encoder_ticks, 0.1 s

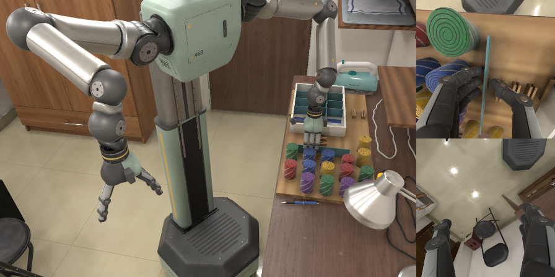R joints -12 119 2 106 -72 24 23, 420 -524 1187, 0 0 -100, 0 100 0, 126, tips 0 -75 145, 23 74 147, 0 74 147, -23 74 147. L joints 52 69 -99 110 -42 -24 65, 348 332 824, 8 -9 -99, -58 81 -12, 14, tips 0 17 145, 23 -15 147, 0 -15 147, -23 -15 146. Torso joints 885. Base. Camera 1081 -757 1880, -63 47 -61, 64 76 -7
1917,3400,2076,3249,1230,2325,2311,126,0,-75,145,23,74,147,0,74,147,-23,74,147,2635,2835,920,3304,1566,1770,2787,14,0,17,145,23,-15,147,0,-15,147,-23,-15,146,885,0,0,2048

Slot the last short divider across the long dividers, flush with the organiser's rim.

1917,3400,2076,3249,1230,2325,2311,126,0,-75,145,23,74,147,0,74,147,-23,74,147,2635,2836,920,3305,1566,1770,2787,5,0,12,145,23,-10,147,0,-10,147,-23,-10,146,885,0,0,2048
